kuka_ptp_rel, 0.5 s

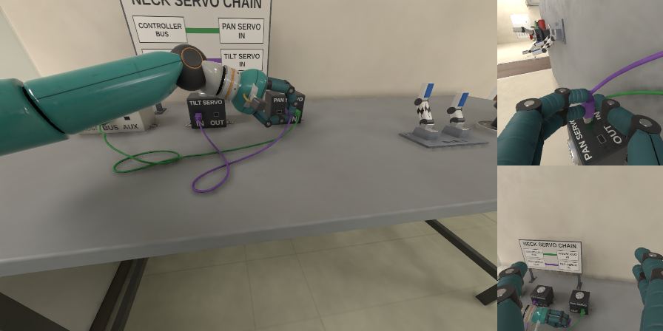R joints 68 38 6 127 50 -83 111, 518 -131 472, 83 56 -7, 56 -83 2, 126, tips 0 -75 146, 12 74 147, -12 74 147. L joints 52 35 -31 84 80 -39 -44, 624 24 74, 49 -79 -38, -4 41 -91, 5, tips 0 23 146, 12 2 137, -12 -1 139. Torso joints 468. Base. Head 14 33. Camera 194 21 187, 81 20 -55, 24 -97 0

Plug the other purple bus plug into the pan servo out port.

L: PTP_REL {A1 -1.42, A2 -4.27, A3 2.92, A4 -8.26, A5 6.81, A6 3.13, A7 -7.32}
L: GRIP(0.0)
